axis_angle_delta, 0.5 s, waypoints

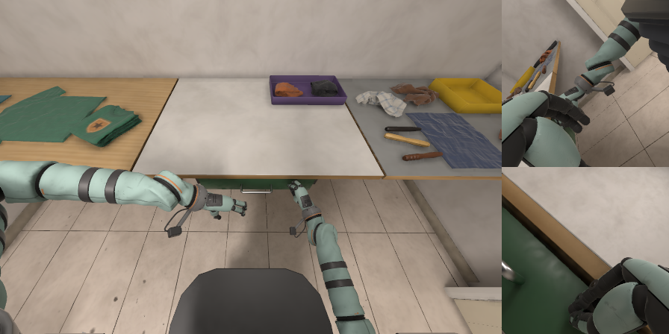R 475 -156 753, 78 23 -57, 55 16 82, 0, tips 12 35 103, 18 42 105, 3 40 105. L 329 60 843, 2 -17 -99, -13 98 -17, 60, tips 13 -3 105, 18 -76 105, 3 -76 105. Base. Head 0 45. Camera 154 1 1328, 58 0 -81, 0 -100 0

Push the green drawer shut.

right position: 0.4 0.0 0.0; gripper: 0.0; thumb: 0.1 0.2 -0.1; index: 0.0 -0.3 0.0; middle: 0.0 0.0 0.0
left position: 0.0 0.0 0.0; thumb: 0.0 0.0 0.0; index: 0.0 -0.1 0.0; middle: 0.0 0.0 0.0
base: 0.0 0.0 0.0
head: -0.1 0.0
